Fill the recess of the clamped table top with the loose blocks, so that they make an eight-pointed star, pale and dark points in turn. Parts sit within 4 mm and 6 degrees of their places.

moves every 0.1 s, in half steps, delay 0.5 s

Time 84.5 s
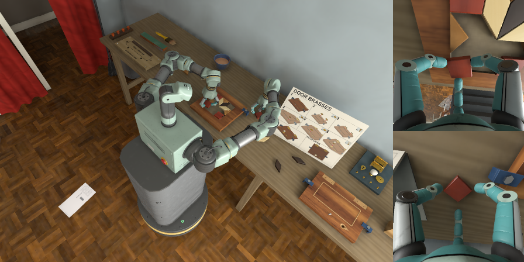C556 R611786482500600500455500589069t500458646i537521646m463521646e592725413 L525783495493600505596508473047t500532637i528484635m474485634e468726528

hold
hold
hold
hold
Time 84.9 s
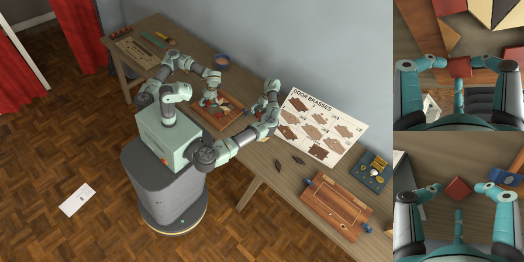C556 R611786482500600500455500589069t500458646i537521646m463521646e592725413 L525783495492600506590510457047t500532637i528484635m474485634e469724527

hold
Li491508496m504502499
hold
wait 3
L499500498500498503500
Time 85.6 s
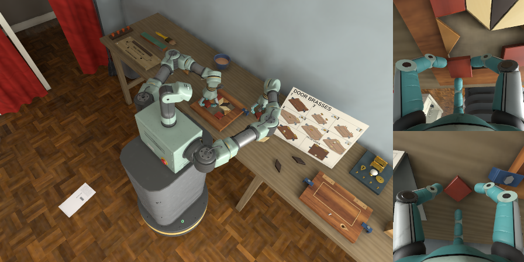C556 R611786482500600500455500589069t500458646i537521646m463521646e592725413 L525783495492600506589509456047t500532637i528484635m474485634e469724527

L500504497
L500508497
L498510497
L499512498
L497512500
L497512500
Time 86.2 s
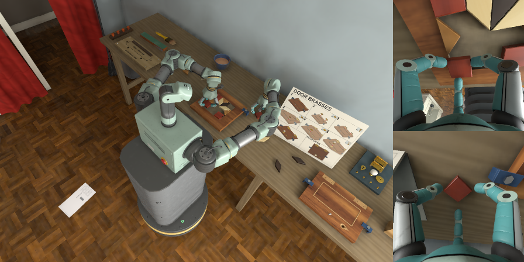C556 R611786482500600500455500589069t500458646i537521646m463521646e592725413 L525783495491599505590510457047t500532637i528484635m474485635e469724527

L497510500
L497508500
L497506500
hold
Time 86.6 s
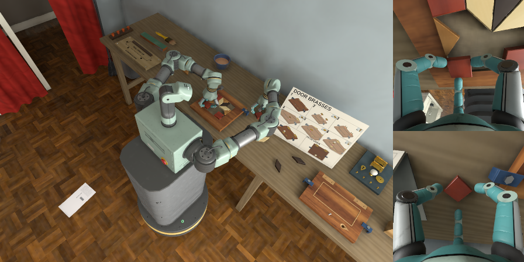C556 R611786482500600500455500589069t500458646i537521646m463521646e592725413 L525786495491599505590511457047t500532637i528484635m474485635e470725527

hold
R499516496500498500500t500504495i496498494m504498494 L499500498t500495499i495505498m503501499
R498534494t500504494 L499498498t500499500i499501500m501500500
R498540494t500504494i496498494m504498494 L499494498t500501501i501500501m499499501
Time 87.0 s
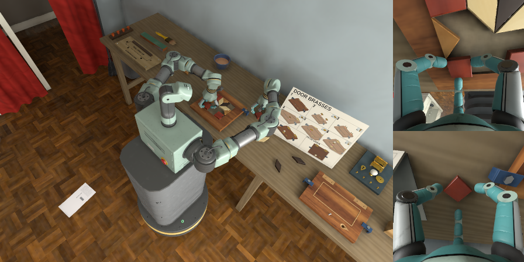C556 R611785482500600500455500589069t500458646i537521646m463521646e592725413 L525787495491599505590510457047t500533637i528484635m474485635e469727527

R498532497t500504494i496498494m504498494 L497490500t500502502i502499503m498499503
R498516497i496498494m504498494 L497480500t500504504i504498505m497498505
Ri496498495m504498495 L497470500t500504504i504498506m497498505
Rt500502499i496498497m504497497 L497458502502490499500t500504504
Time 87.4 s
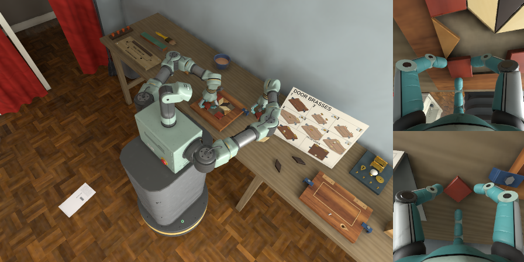C556 R611788481500600500454500589062t500461641i534519641m466519641e592727413 L525788495491599506590511457047t500533637i528484635m474485635e469727527

Rt500502498i500500501m499500501 L494454509502480499500t500503501i501499501m497499501
Rt500502501i497498499m503498499 L489460522502470496500i501499500m497498500
Rt500504502i493496497m507496497 L481474535502464496500t500500498
Rt500506501i490494495m511494495 L478486545502460496500m498499500
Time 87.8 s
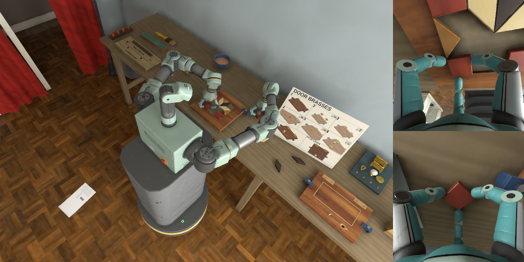C556 R611792481500600500454500589052t500465636i529517634m471517634e592730412 L525785495491599505590511457056t500537641i532482639m471483640e469725527

R497496500t500507499m509494496 L475492552502458496500
R499488498i492496497 L474496554503458498500e459512511
R497474500500498500500t500507498 L473498555503460498500e456512511
R494456499500488500500 L473498555503460498500e458516510
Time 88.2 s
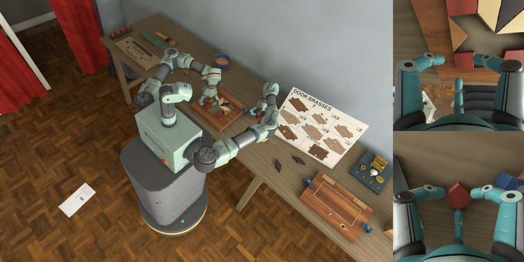C556 R611792481500600500454500589049t500466637i527515633m472516634e592730412 L523779498492600505595509470061t500539642i533481641m468481641e466722528

R487442499500476500500 L474498554502460496500e461510507
R480436502498462501500 L474496554502460496500e463508506
R471440503498456501500 L474498554502458496500
R463454506498452501500 L474496554502458496500
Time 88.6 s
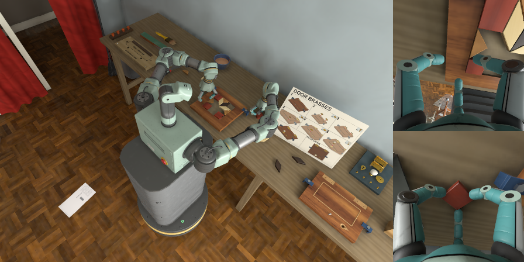C556 R611792481500600500454500589048t500466638i526515633m473516633e592729413 L520778507492600504599508492061t500539641i533481641m467481641e460722530

R459468507500450500500 L474498554500458497500
R457484508500450500500 L474498554500460497500
R457492508498450501500 L474498554502460499500
R457498508498450501500 L474496554503460498500
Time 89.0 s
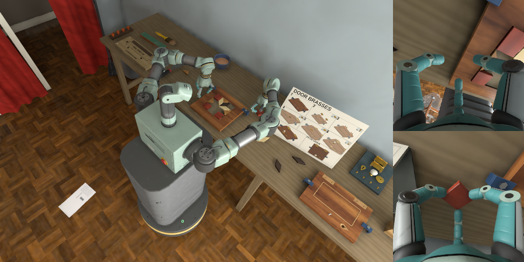C556 R608782482500600500438500579047t500467638i526515633m472516634e592723413 L515778517494600504598506519061t500539641i533481641m467481641e450724532

R457498508500450503500 L474496554503460498500
R457498508501452502500t500507497i493497498 L474498554502460496500
R457498508501452502500 L474498554502458496500
R457498508500450500500 L474498554500458497500
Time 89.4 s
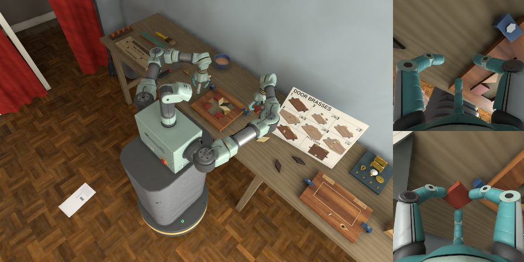C556 R602778484500600499418500557047t500467638i526515633m472516634e591719414 L511778527494600503591504542061t500539641i533481641m467481641e444725532

R457498508498450501500 L474496554502458499500
R457498508498450501500 L476498553502460499500
R457498508500452503500 L475498552500460497500
R457498508501450502500 L475498552500460497500
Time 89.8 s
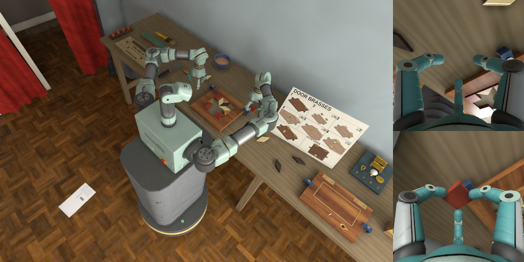C556 R594778486499600499405500531047t500467637i526515634m472516634e590718415 L506778537496600502578502563061t500539641i533481641m467481641e439726533

R457498508501450502500 L474498554500460497500
R457500508501450502500 L476498553502460499500
R457500508500452503500 L474498554502458499500
R457502508500452503500 L474500554502458499500
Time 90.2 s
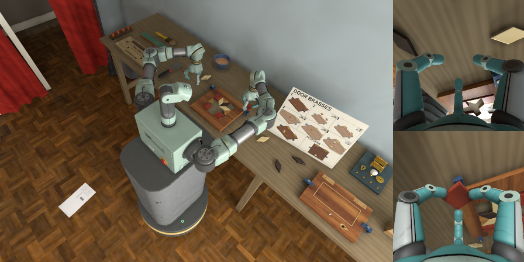C556 R587778488499600498400499502047t500467637i526515634m472516634e588717418 L502779547496600501561501580061t500539641i533481641m467481641e435727533

R457502508500452503500 L474502554500458497500
R457504508501450502500 L476504553500460497500
R459506507501450502500 L475508552500460497500
R459508507501450502500 L475512552502460499500
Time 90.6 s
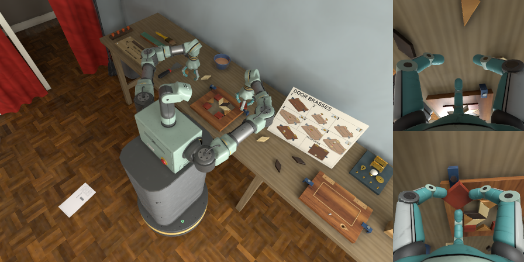C556 R580778490499600498404498473047t500467637i526515634m472516634e586717420 L498779556497600501540501592061t500539641i533481641m467481641e433727533

R459510507500450503500 L475516552502458499500
R459512507500450503500i493498497m509493496 L477522550502458499500
R463514506501452502500 L479524546500460497500
R469512504501456502500 L484526536500464497500
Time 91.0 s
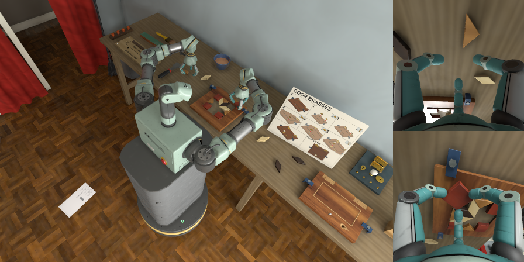C556 R572779492498600497416497446047t500467637i526515634m472516634e584716423 L494780566498600500516500599061t500539641i533481641m467481641e433728532

R480510502501462502500 L489520522499468498500
R490504500501474502500 L494512509500480500500
hold
hold
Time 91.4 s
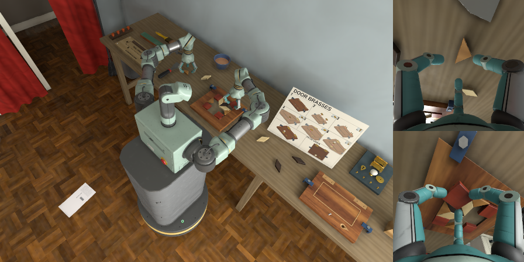C556 R566782493498600496435496424047t500467637i526515634m471516634e581717426 L490784575499600500492500600061t500539641i533481641m467481641e434731532

Ri494498499m510494496
hold
hold
hold
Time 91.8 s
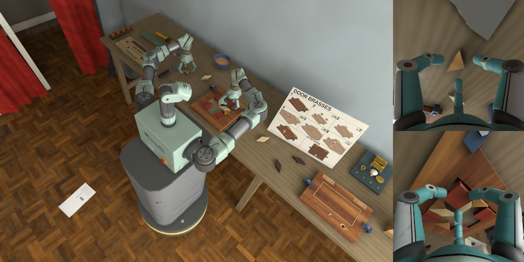C556 R563783494498600496450496414047t500467637i525515634m471516634e580717427 L489787579500600499478501597061t500539641i533481641m467481641e435732532

hold
R501498494 L501496494
hold
hold
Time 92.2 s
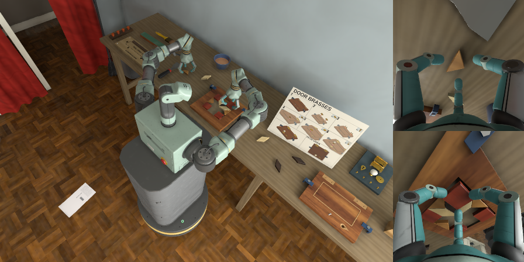C556 R563783494498600496450496414047t500468637i525516635m471516635e580717427 L488787579500600499478501597061t500539641i533481641m467481641e435733532

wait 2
R500498497497494502500i495497497m511494495
R503500498489484505500
R503502498487482506500
R502502499492486506500
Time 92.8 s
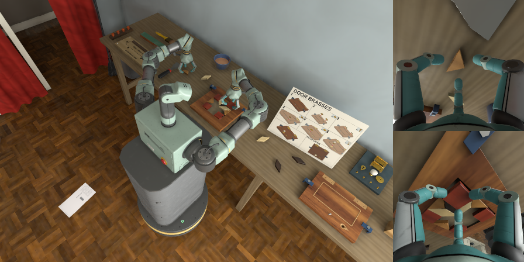C556 R563783494498600496450496414047t500468637i525516635m471516635e580717427 L489787578500600499478501597061t500539641i533481641m467481641e435733532

R500504497497494502500
R499508496
R499510496
R498510497
R498510497
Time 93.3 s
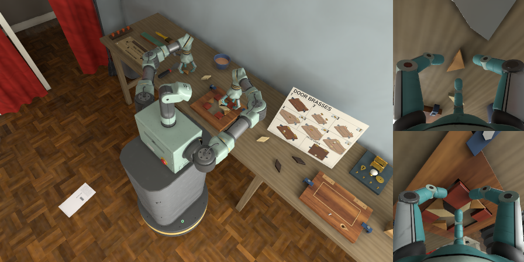C556 R564784494496599491457490411047t500468637i526515635m472517635e578717430 L489787578500600499478501597061t500539641i533481641m467481641e435733532

hold
hold
hold
R499498496t500505498i496499499m507495497 L502510496502498499500t500498497i496502494m504502494
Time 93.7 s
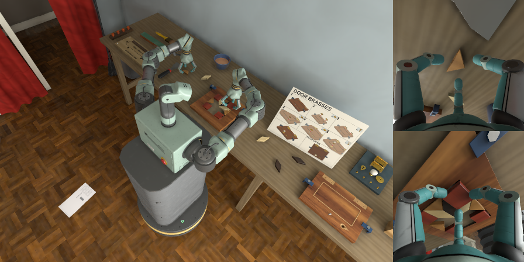C556 R564786494495599490458489410047t500468637i526515635m472517635e577718430 L489787578500600499478501597061t500539641i533481641m467481641e435733532

R498496497t500501500i499500500m502499499 L504524495503496500500t500495494
R498492497t500499500i501500501m499500501 L504528495i496502494m504502494
R499486498t500498502i502501503m498501503 L502522496i496502496m504502496
R500478497t500496505i503502505m497502505 L500510497t500499498i496502498m504502498
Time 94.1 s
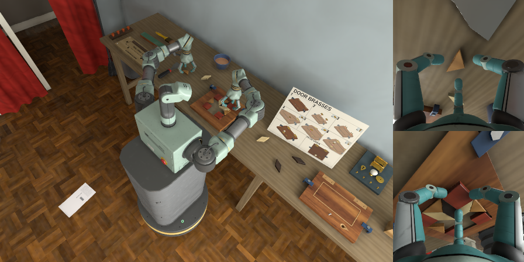C556 R563787494495599490458489410047t500468637i526515634m472517635e577719430 L489787578500600499478501597061t500539641i533481641m467481641e435733532

R501468494t500495506i504502506m497502505 L499504496t500499498i496502499m504502499
R505462489t500496503i504502504m497501503 Lt500498498i495503500m505503500
R512458482502502499500t500496501i503502501m498501501 Lt500497499
R527466469t500499498i502501500 Lt500496499i496503500m504503500
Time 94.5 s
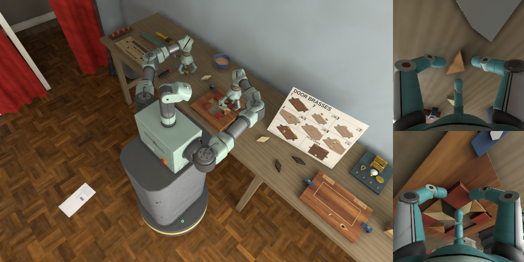C556 R563786494495599490458489410048t500467637i526516635m471517635e577719430 L489791578500600500476500597051t500534636i529483634m472484634e435735532

R540476455502504499500i502501500 Lt500496500i495503500m505503500
R552488442502504499500 Lt500497500i495503500m505503500
R560494436502504499500 Lt500494500i495503500m505503500
R562496432502504499500e550506439 Li495503500m505503500
